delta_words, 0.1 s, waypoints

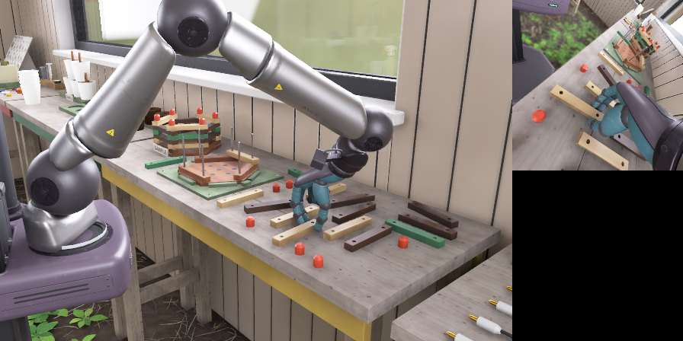R 108 405 871, 0 100 0, -68 0 73, 23, tips 16 29 125, 22 67 125, 4 67 125, -10 40 66, -22 39 60. Base. Camera 422, 0 32 95, 100 1 0

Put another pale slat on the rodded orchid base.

R right 0 tipaway 0 close 22t501514498i500492498m500494499r500501500l500500500 B499500500
